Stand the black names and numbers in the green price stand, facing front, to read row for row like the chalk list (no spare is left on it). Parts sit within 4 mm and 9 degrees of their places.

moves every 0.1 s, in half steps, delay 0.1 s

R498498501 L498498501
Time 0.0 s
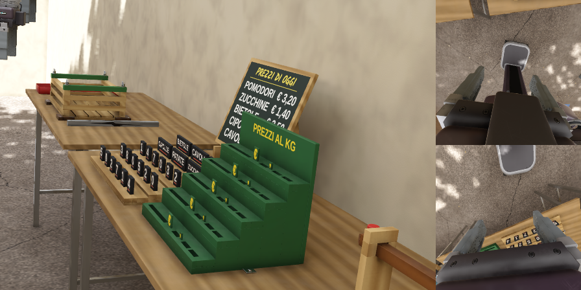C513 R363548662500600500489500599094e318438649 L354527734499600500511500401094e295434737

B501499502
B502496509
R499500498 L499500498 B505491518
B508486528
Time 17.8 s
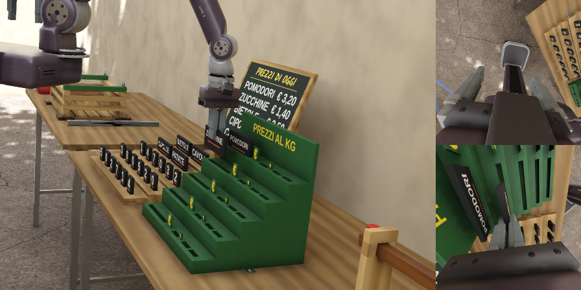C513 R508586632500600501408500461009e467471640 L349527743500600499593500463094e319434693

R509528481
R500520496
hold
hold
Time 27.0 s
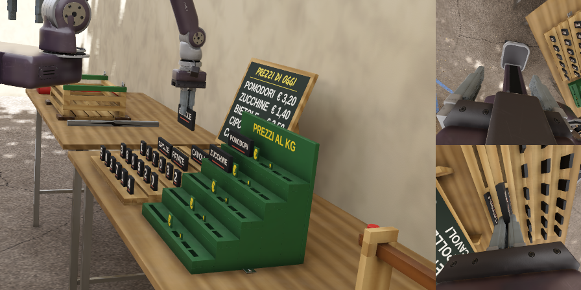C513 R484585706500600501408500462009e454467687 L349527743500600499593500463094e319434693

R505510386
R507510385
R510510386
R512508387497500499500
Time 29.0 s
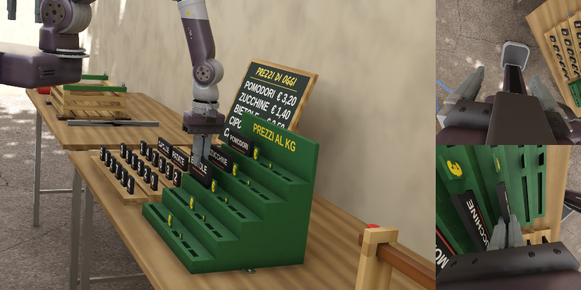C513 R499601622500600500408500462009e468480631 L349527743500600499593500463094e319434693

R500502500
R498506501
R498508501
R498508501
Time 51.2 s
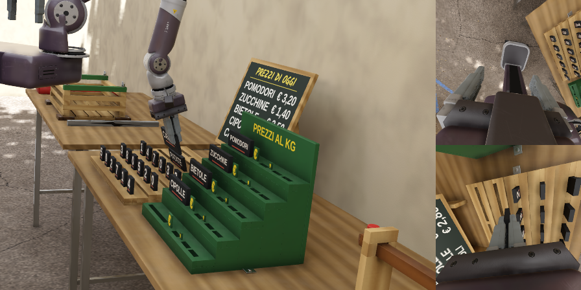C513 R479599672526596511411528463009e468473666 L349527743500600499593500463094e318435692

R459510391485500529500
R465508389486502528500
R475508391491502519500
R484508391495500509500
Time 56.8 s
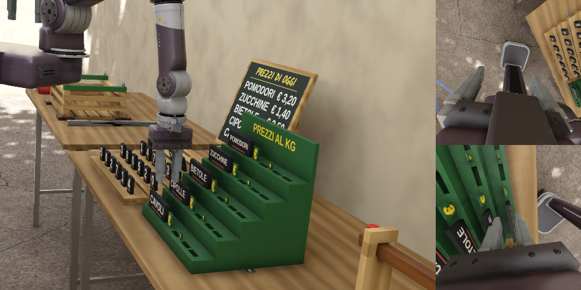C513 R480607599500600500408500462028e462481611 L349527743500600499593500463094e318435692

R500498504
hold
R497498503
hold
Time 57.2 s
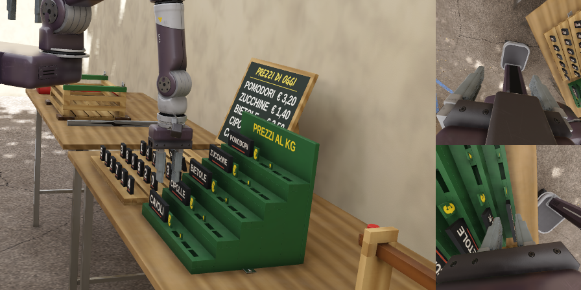C513 R480607600500600500408500462028e462481612 L349527743500600499593500463094e318435692

hold
hold
B498496500
B492487500
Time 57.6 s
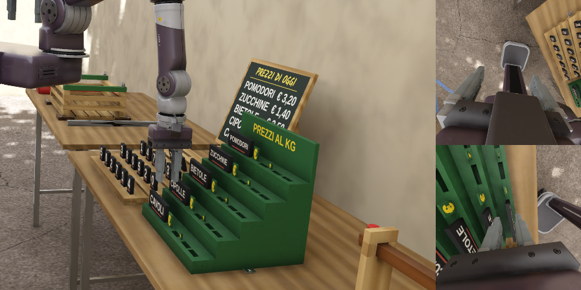C513 R480606600500600500408500462028e462481612 L349527743500600499593500463094e318435692

R502500499 B485474500
B478462500
B473454500
B471451499
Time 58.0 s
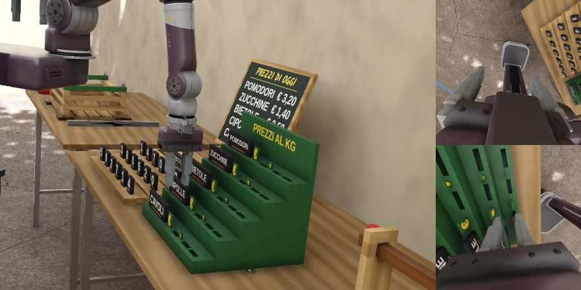C513 R489606589501600500408501462028e470481602 L357527732500600499593499463094e326435683

B472451499
B475456500
B479464500
B485475500
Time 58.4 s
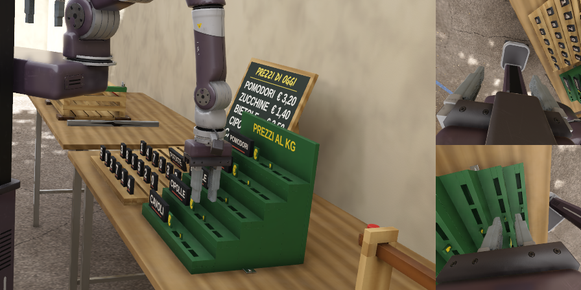C513 R504607569500600501408500462028e484481583 L373527712500600500593500463094e340435664

B493487500
hold
hold
hold
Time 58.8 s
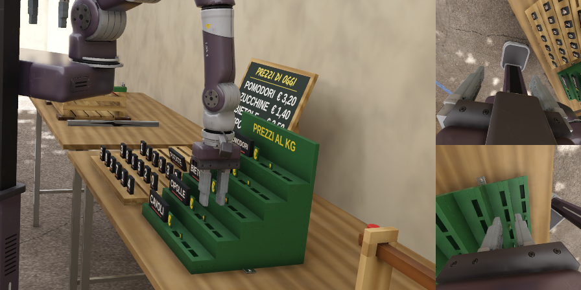C513 R507607565500600500408500462028e489481577 L376527708500600500593500463094e346435658

hold
hold
hold
hold
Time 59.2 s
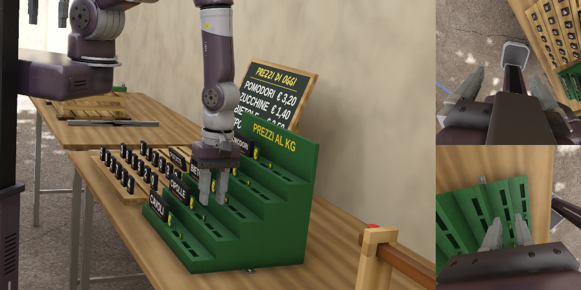C513 R507607565500600500408500462028e489481577 L377527708500600500593500463094e345435658

hold
hold
R486498517
R474498536
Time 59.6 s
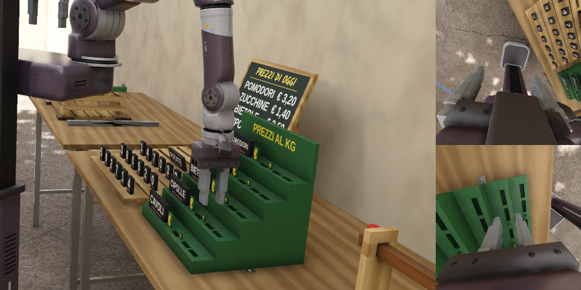C513 R507606566500600500408500462028e489481577 L376527708500600499593500463094e345435658

R459498560
R442498581
R439496593
R442496599
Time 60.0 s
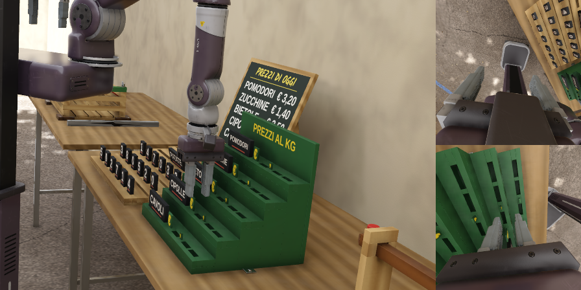C513 R497606580500600500408500462028e490479582 L376527708500600500593500463094e345435658

R445496602
R450498604
R456498606e531508593 Le499500498
R461496608e526510611
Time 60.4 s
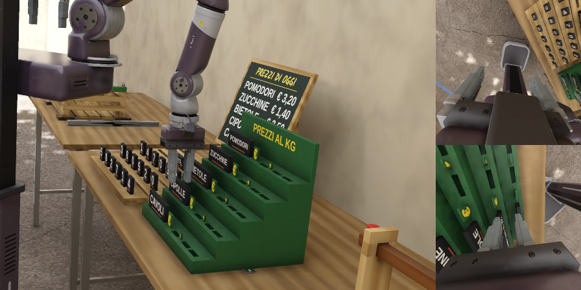C513 R486605602500600499408500462028e494478597 L376527708500600500593500463094e345435658

R466496610e514506628
R471498610e499506639
R476498612
R481496614
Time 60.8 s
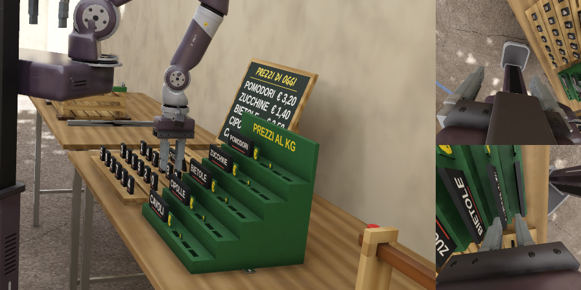C513 R480605626500600499408500462028e498479625 L377527708500600500593500463094e345435658

R486496614
R488496613
R492496613
R494494613
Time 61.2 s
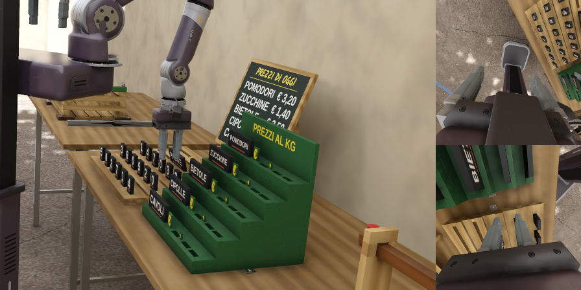C513 R477604650501600499408500462028e487478654 L376527709500600499593500463094e345435658

R495494614
R494500613503498501500
R495518605
R497540591503500501500
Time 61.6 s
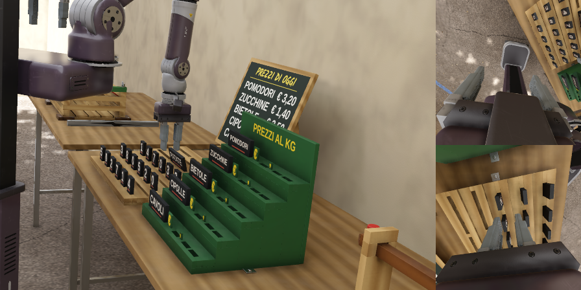C513 R476605674501600499408500461028e474476670 L376527709500600499593500463094e345435658

R499566562
R504580533
R505566515
R502542504
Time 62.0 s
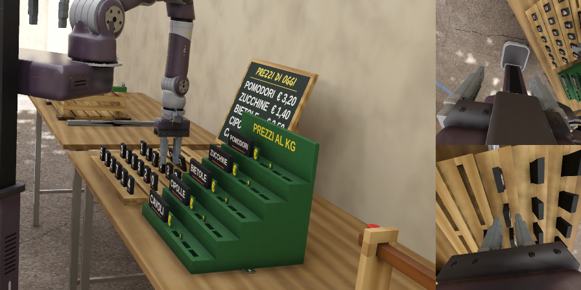C513 R475620685500600499408500461028e472490679 L376527709500600499593500463094e345435658

R500518500
R500504500
hold
hold
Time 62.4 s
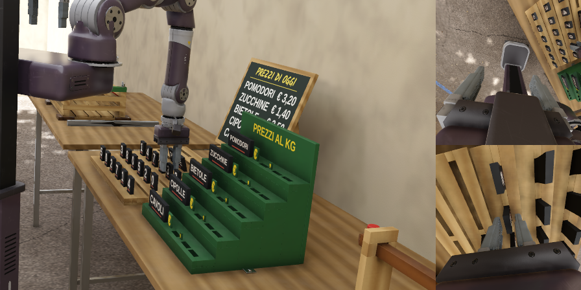C513 R476624685500600500408500461028e472496680 L376527709500600499593500463094e345435658

hold
hold
R500498496
Re508500503 Le500502500
R500498496
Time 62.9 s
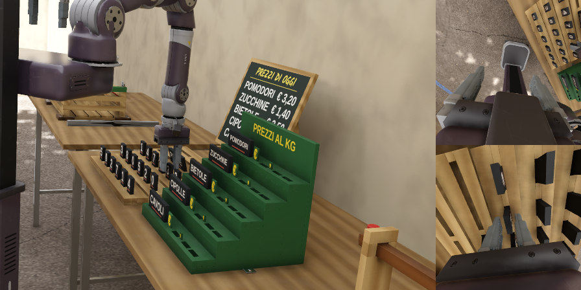C513 R476624685500600500408500461028e473496680 L376527709500600499593500463094e345435658

hold
hold
R497498499
R497498497500500500472
hold
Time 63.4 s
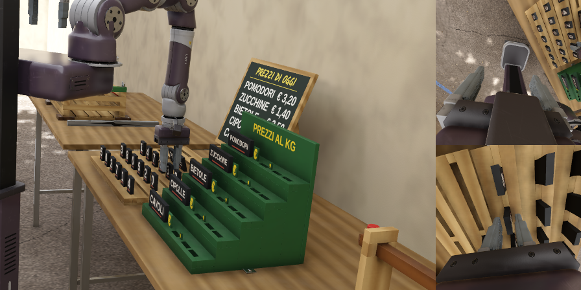C513 R476624684500600500408500461028e473496681 L376527709500600499593500463094e345435658

hold
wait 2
R497496499
R497490499
R499466498
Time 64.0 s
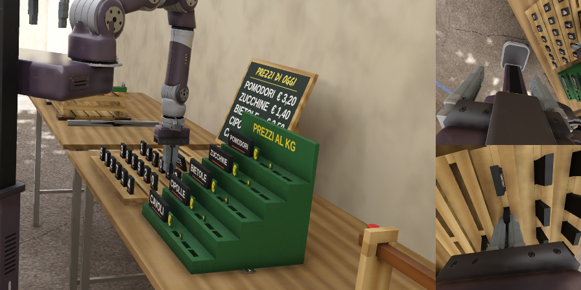C513 R476624684500600500408500461009e473495681 L376527709500600499593500463094e345435658

R500438496
R502414490
R510398482
R523400463
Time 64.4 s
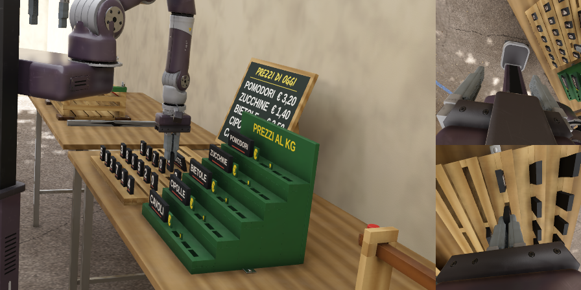C513 R476612684500600500408501461009e472484677 L376527709500600499593500463094e345435658

R536416444
R549432429
R558446419
R562454413
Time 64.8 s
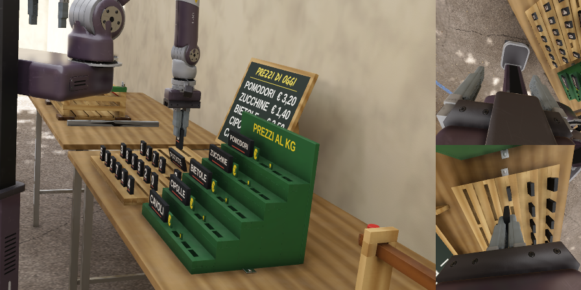C513 R483593673500600501408501461009e474466663 L376527709500600499593500463094e345435658

R562454413
R560454414
R558454415
R558454415
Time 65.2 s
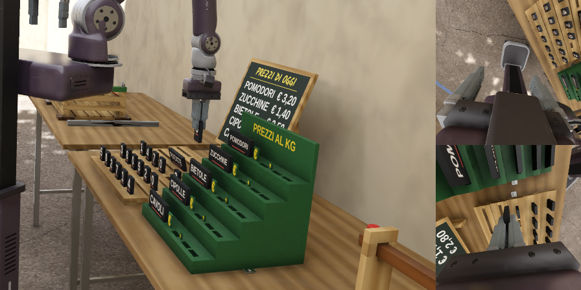C513 R497583655500600501408500461009e479458645 L377527709500600499593500463094e345435658

R560452414
R560452414
R560454414
R561454415
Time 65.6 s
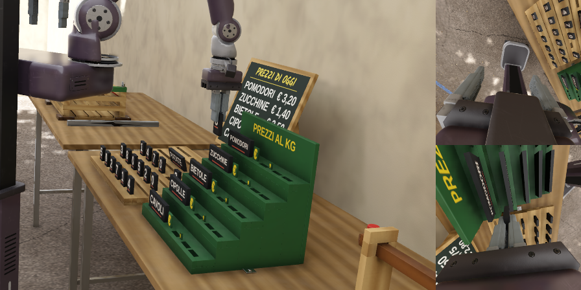C513 R510573637500600501408500461009e479452629 L376527708500600499593500463094e345435658

R561452415
R560452414
R559454416
R558462419
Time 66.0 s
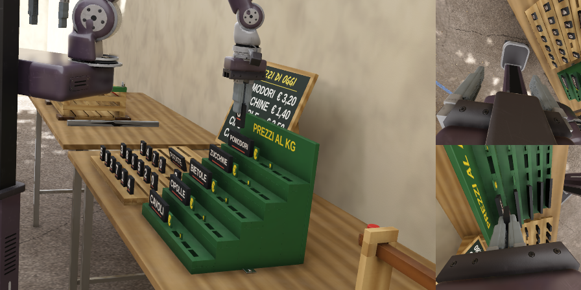C513 R523563619500600501408500461009e479450618 L377527708500600499593500463094e345435658

R555476422
R544518438
R532562455
R520588471
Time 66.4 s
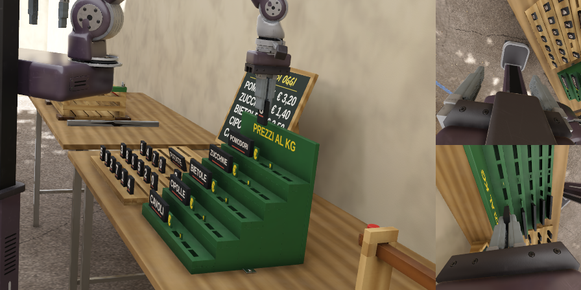C513 R534560603499600501408500461009e483454610 L376527708500600499593500463094e345435658

R509590487
R502570495
R497544499
R496520500
